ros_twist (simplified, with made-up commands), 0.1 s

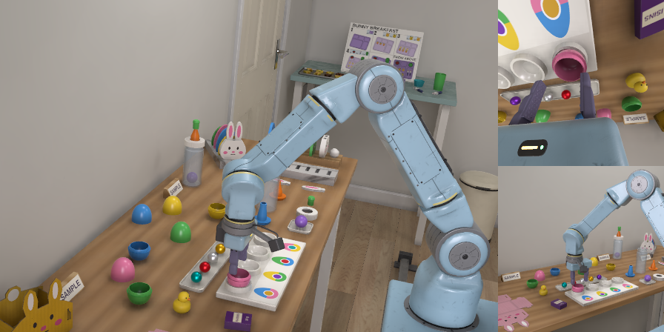R 506 189 67, 0 0 -100, 3 100 0, 57. Base. Camera 210 1391 750, 22 -91 -34, -96 -27 10

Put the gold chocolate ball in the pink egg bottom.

twist: {linear: {x: 0.101, y: -0.178, z: 0.022}, angular: {x: 0.00, y: 0.00, z: 0.00}}
gripper: {position: 0.034}
cmd_vel: {linear: {x: 0.000, y: 0.000}, angular: {z: 0.00}}
